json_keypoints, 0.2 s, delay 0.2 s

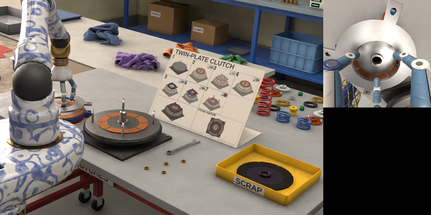R 457 381 66, -1 -1 -100, 51 -86 0, 87, tips 0 -53 147, 43 24 147, -45 25 147. Base. Camera -734 -1134 822, 71 60 -37, 66 -75 6
{"arm": {"points": [457.3, 381.6, 185.9, 429.6, 426.9, 65.8, 483.6, 335.0, 66.0], "thumb": [0.0, -53.2, 146.9], "index": [43.3, 24.1, 146.6], "middle": [-44.5, 25.0, 147.0]}, "base": [0.0, 0.0, 0.000]}

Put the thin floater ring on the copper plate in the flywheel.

{"arm": {"points": [457.7, 374.7, 195.6, 415.9, 444.0, 75.6, 498.0, 304.3, 75.7], "thumb": [0.0, -98.9, 134.6], "index": [85.4, 59.5, 129.7], "middle": [-87.6, 55.8, 130.0]}, "base": [0.1, 0.1, 0.000]}
